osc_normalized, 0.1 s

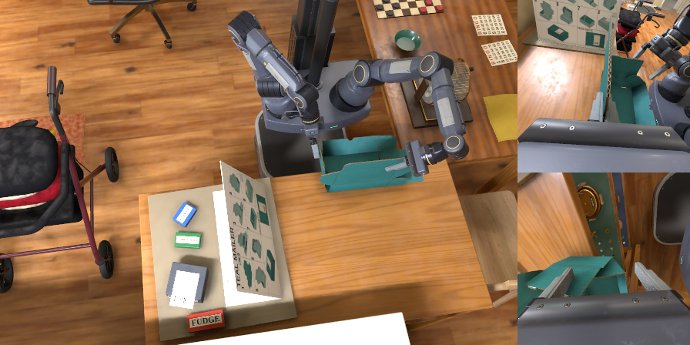R 364 -87 943, 39 19 -90, -92 16 -36, 109. L 535 120 1053, -5 -82 -57, -100 1 8, 3. Base. Camera 1148 -443 2575, -39 7 -92, 14 99 2

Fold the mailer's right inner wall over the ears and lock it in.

[0.012, 0.057, -0.037, -0.033, -0.030, -0.037, -0.99, 0.000, 0.000, 0.000, 0.000, 0.000, 0.000, 1.00, 0.000, 0.000, 0.000]
